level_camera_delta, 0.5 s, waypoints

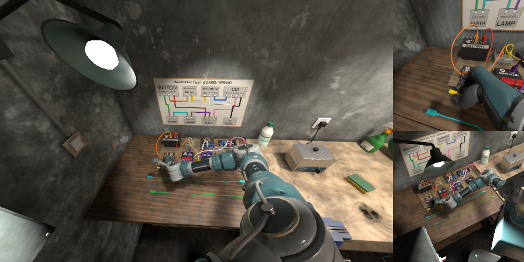R -215 680 450, -61 79 7, 11 -1 99, 5, tips 15 32 125, 15 61 126, 6 44 74, -10 40 66, -21 40 60. Base. Camera 718, 0 66 75, 100 0 0

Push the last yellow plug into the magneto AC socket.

R491517501500502500499t500500500i500499499m500500500r500500500l500500500 B500500500
